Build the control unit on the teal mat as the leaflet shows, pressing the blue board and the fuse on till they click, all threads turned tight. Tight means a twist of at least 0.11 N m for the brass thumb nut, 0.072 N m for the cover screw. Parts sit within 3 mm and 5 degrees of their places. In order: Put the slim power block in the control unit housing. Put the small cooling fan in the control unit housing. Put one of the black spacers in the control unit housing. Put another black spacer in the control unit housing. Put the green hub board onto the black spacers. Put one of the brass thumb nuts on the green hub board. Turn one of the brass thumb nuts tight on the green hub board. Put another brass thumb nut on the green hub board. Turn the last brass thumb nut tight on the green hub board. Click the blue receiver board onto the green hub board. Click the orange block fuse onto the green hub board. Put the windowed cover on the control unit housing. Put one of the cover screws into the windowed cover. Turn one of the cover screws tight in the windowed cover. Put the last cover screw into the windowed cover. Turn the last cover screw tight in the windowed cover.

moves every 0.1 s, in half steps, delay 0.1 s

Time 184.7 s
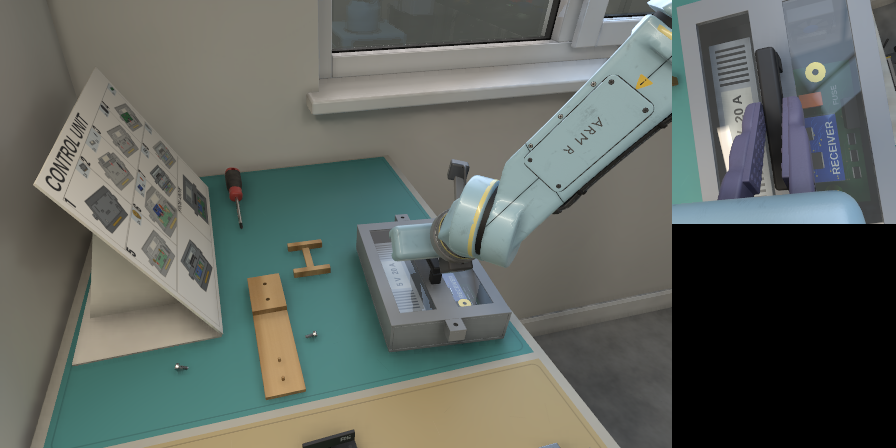C534 R536604387489570570599500515013e589505338

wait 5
R499498499
R500500500500500500510
R500500500500500500509
hold
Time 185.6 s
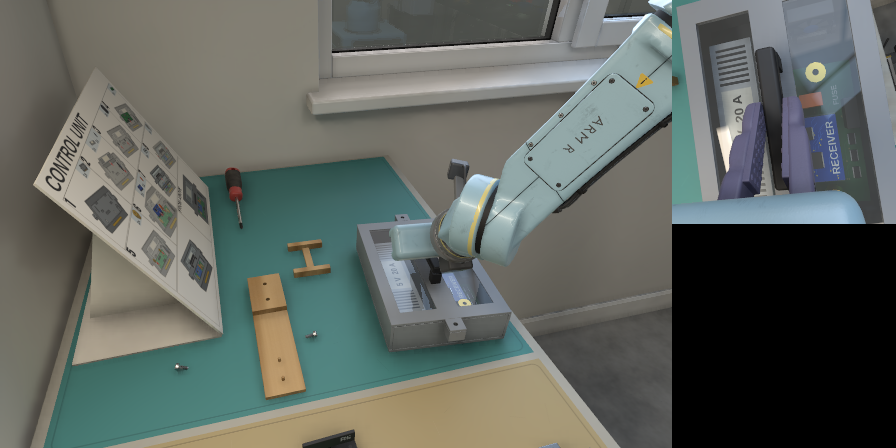C534 R536604387489571570599500515013e590505338

hold
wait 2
R501500501
R504496501
R501476499500498500500
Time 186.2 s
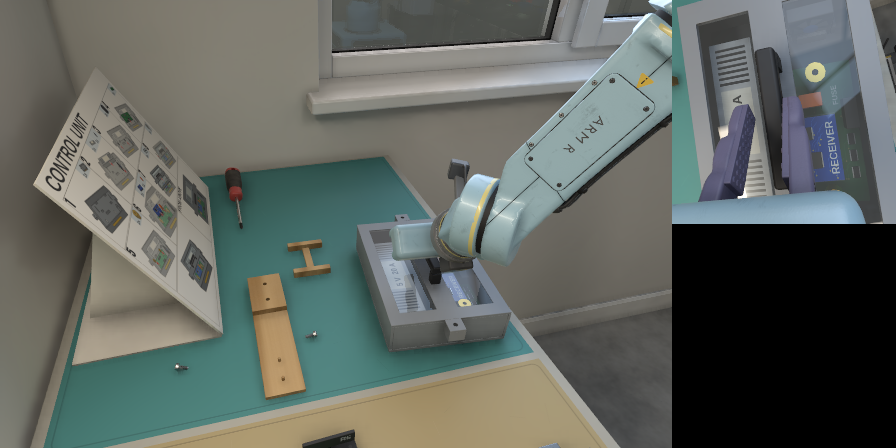C534 R536604387489571570599501515022e590504338

R495456493500496500500
R484460475501490501500
R473478455504480501500
R456498432506470500500
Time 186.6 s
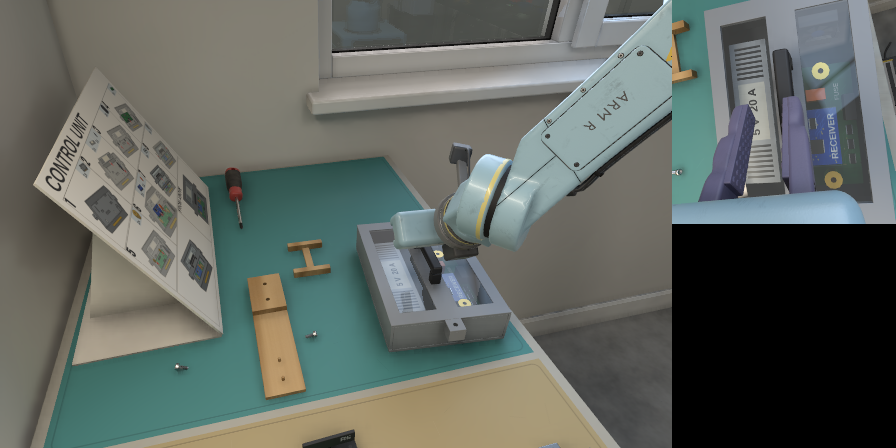C534 R534597383484570570598501521022e593500336

R445510414507460501500e486504474
R439518403506454502500
R435518402506454505500
R422520407506452505500
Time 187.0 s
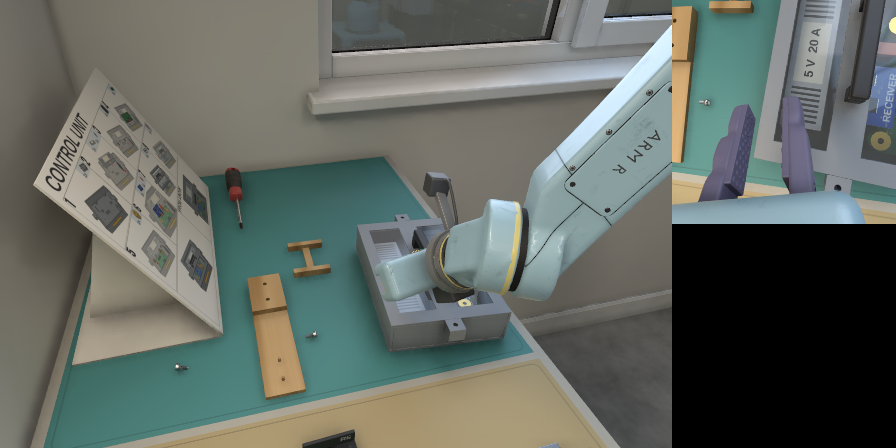C534 R522599365463566565587500549022e590501330

R409520419506450505500e467532498
R396520437506448505500e467542516
R390520455505450507500
R384518474505452507500
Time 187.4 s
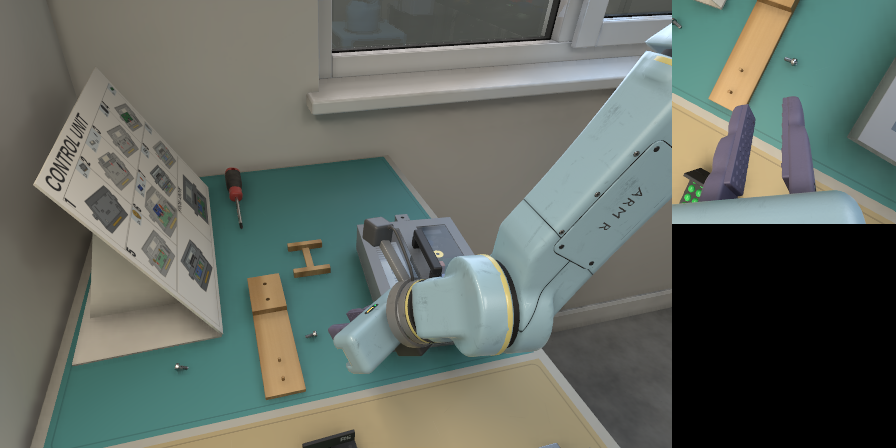C534 R504603349442562552566500575022e584507328

R380516490503454508500
R380516503503456508500
R382514513502458507500
R388512515502462507500
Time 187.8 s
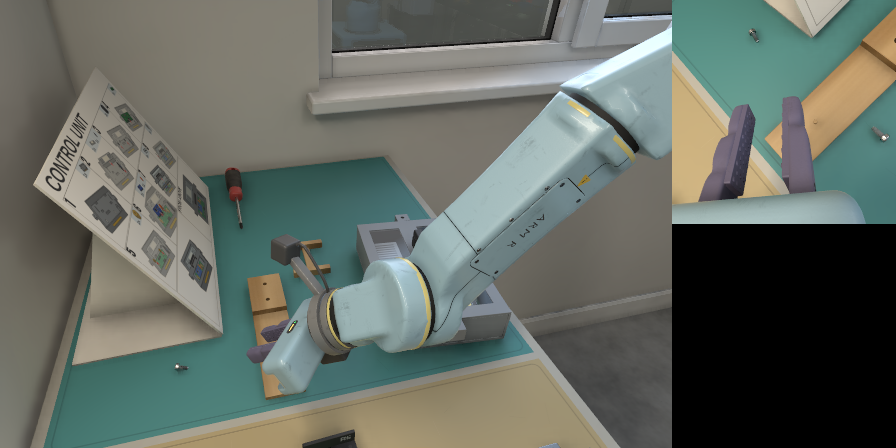C534 R479607345424558530537500593022e575521335

R395512519502464507497
R406516515500468506500
R417520515500472506500
R445528510500480506500
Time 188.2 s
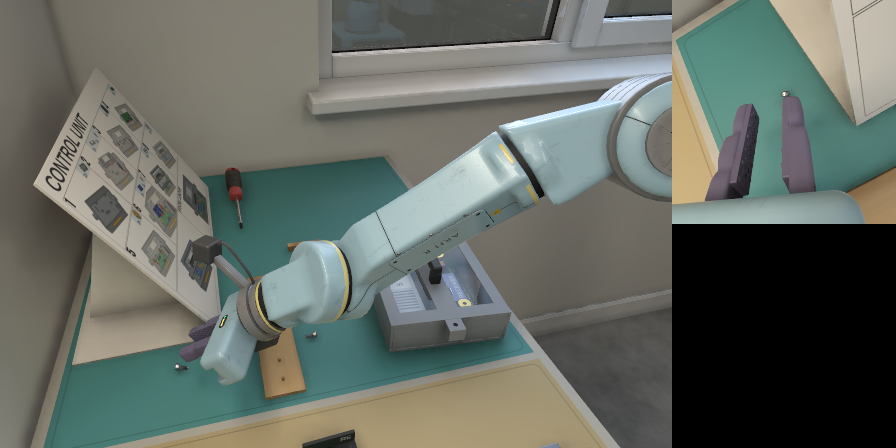C534 R456610348417555510512500599019e568540340

R475536507
R493528507499498501500
R497514503
hold
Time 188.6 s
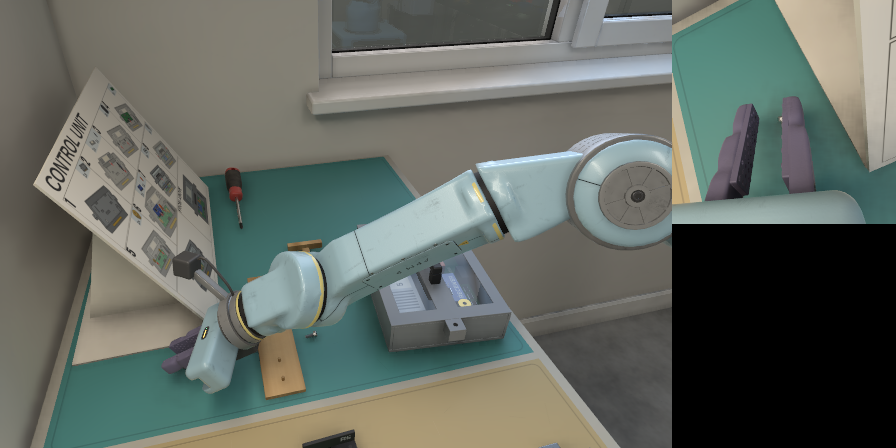C534 R448617349415553502502500600019e565554342

hold
hold
R499502501
R499506501500498500500
R497510500500496500500
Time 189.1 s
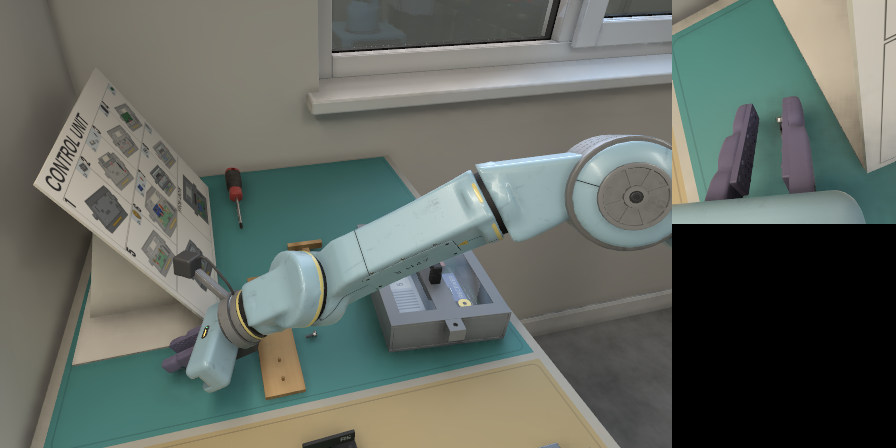C534 R448617349415553502502500600019e565555342

R497510503
R497508500500498500500
R500508500
R500510500
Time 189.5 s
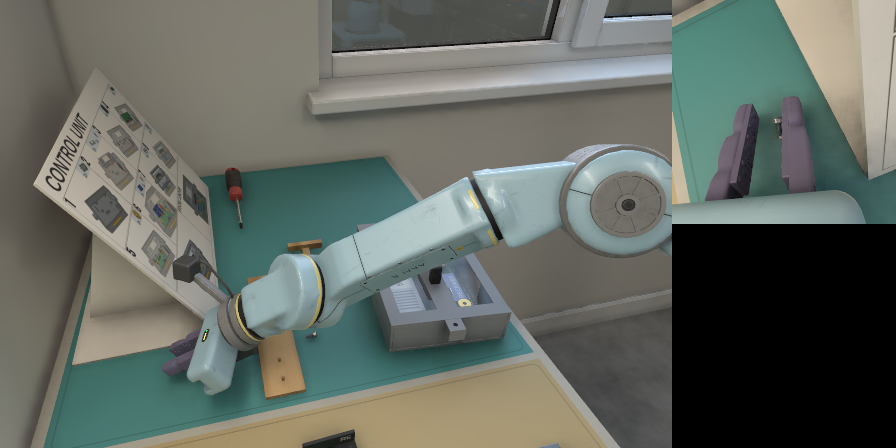C534 R448619349415553500500500600019e564558343

R500510500
R500510500
R500508500
R499510501
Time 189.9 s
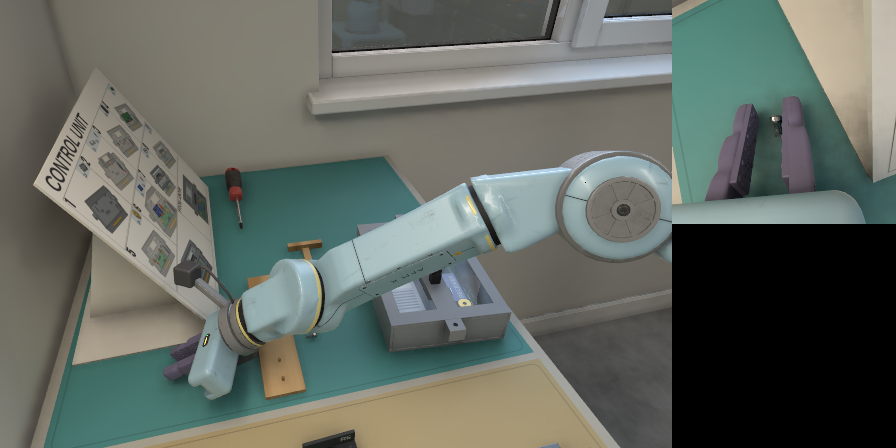C534 R448621349415553500500500600019e564559343

R500510500
R500500500
hold
hold
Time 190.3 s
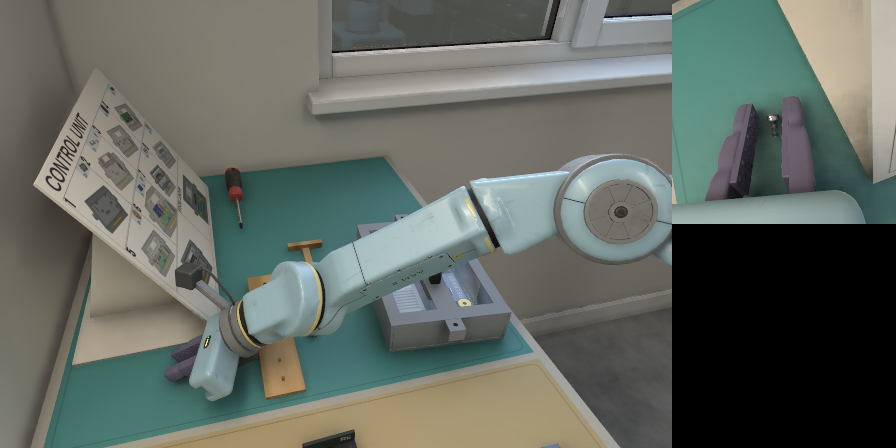C534 R448622349415553500500500600019e564560344

hold
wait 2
R500500497500498500500
R500498497
R500498497
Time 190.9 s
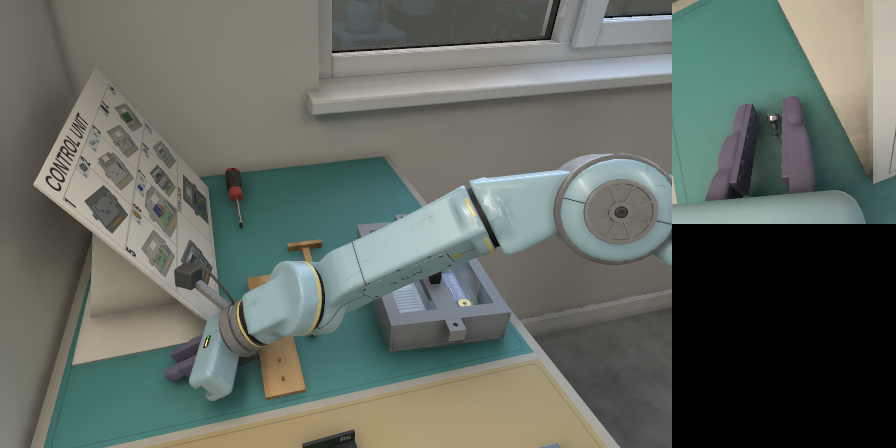C534 R448622349415553499499500600019e564560343

R501500496500500500481
hold
hold
hold
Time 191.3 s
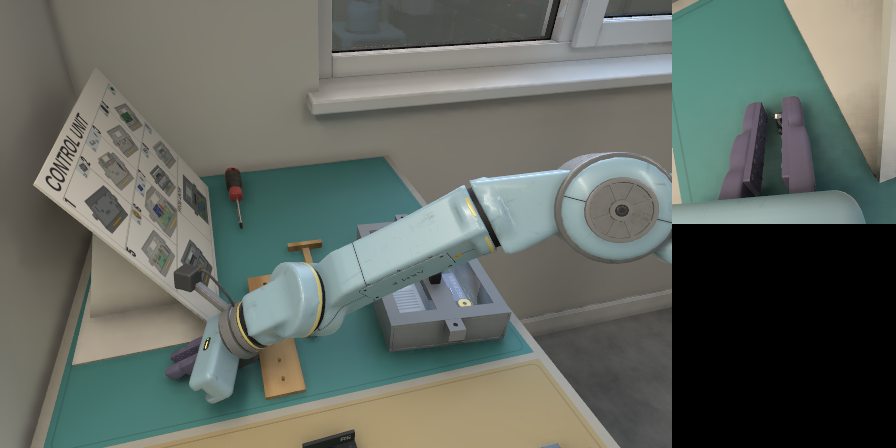C534 R448622348415553499499500600008e564560343

hold
hold
hold
hold
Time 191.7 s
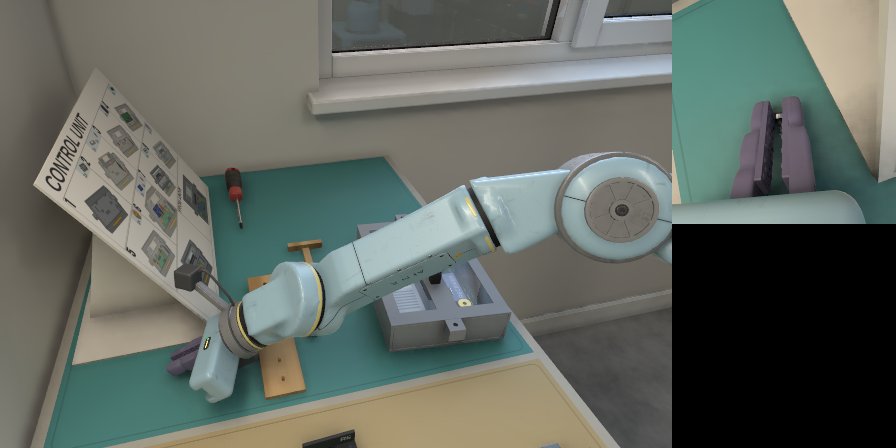C534 R448622349415553499499500600007e564560344

R500476500
R500450500
R503422500
R506408502500498500500
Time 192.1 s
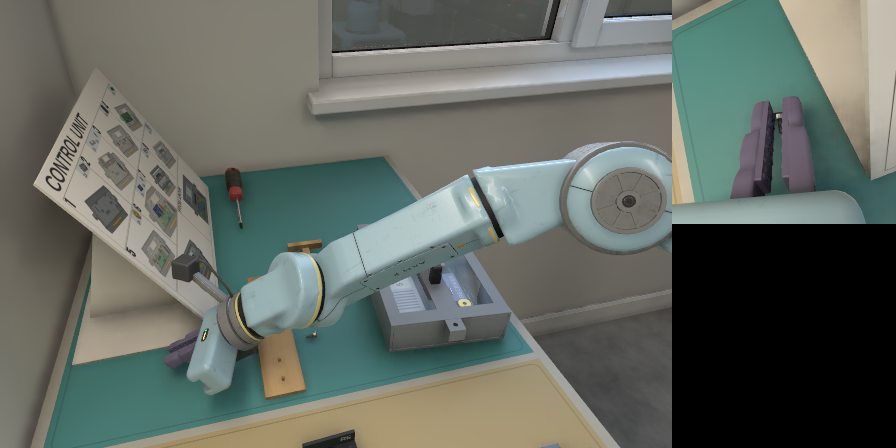C534 R448618349415553499499500600007e565555343

R518398510500492500500
R532404521500488500500
R550422534500480500500
R566446540500474500500
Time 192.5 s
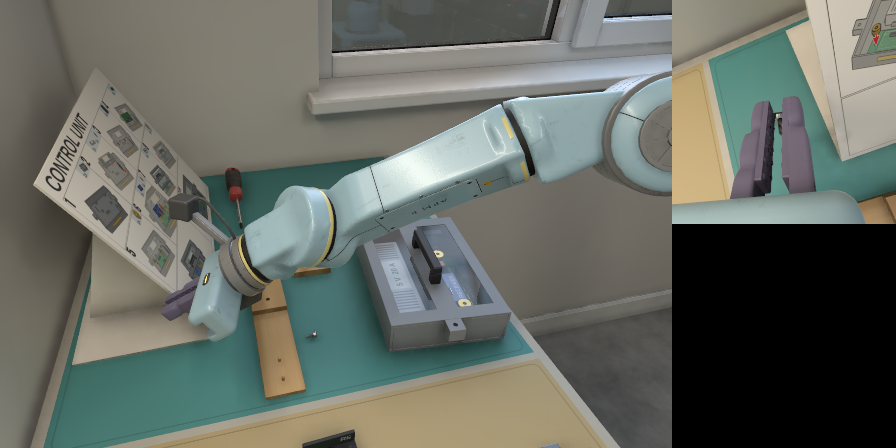C534 R451598350415553496496500600007e570539344

R566480540500474500500
R556510534500478500500
R537542522500486500500
R521562513499492501500
